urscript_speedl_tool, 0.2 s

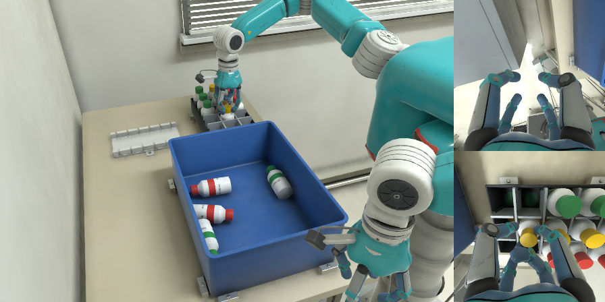R -3 585 1008, -2 100 -4, 45 5 89, 1, tips 0 -31 123, 19 0 128, 0 -17 79, -18 0 127. L 202 493 319, 2 100 0, -72 1 69, 43, tips 0 28 123, 28 0 123, 0 -28 123, -28 0 123. Base. Camera 693, -1 60 80, 100 1 0

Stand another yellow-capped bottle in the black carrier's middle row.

speedl(in_tool([0.001, 0.000, 0.006, 0.00, 0.00, 0.00]), a=5) # right
rq_move(253) # right
set_thumb([0.000, 0.000, 0.000]) # right
set_index([0.000, 0.000, 0.000]) # right
set_middle([0.000, 0.000, 0.000]) # right
set_ring([0.000, 0.000, 0.000]) # right
speedl(in_tool([0.000, 0.000, 0.000, 0.00, 0.00, 0.00]), a=5) # left
rq_move(169) # left
set_thumb([0.000, 0.000, 0.000]) # left
set_index([0.000, 0.000, 0.000]) # left
set_middle([0.000, 0.000, 0.000]) # left
set_ring([0.000, 0.000, 0.000]) # left
set_base([0.000, 0.000, 0.00])
